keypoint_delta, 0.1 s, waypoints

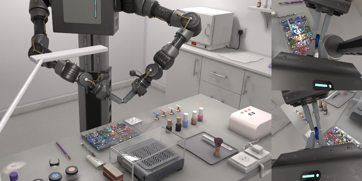R -68 693 1539, 83 56 8, 10 1 -100, 14. L -34 689 1542, -68 73 -7, -10 0 99, 12. Camera 846, 1 38 92, 100 -3 0

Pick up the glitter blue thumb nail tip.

R501500500500501496500501505 L501500500498500517502500481
